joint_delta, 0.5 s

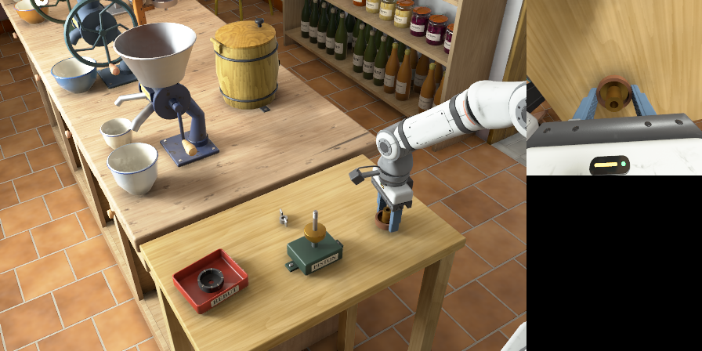R joints 11 21 114 0 46 -72, 519 -88 24, 0 0 -100, 88 -48 0, 53. Torso joints 428. Camera 14 772 946, 57 -53 -63, -70 -71 -4

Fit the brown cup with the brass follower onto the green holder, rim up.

R469427420500654530491
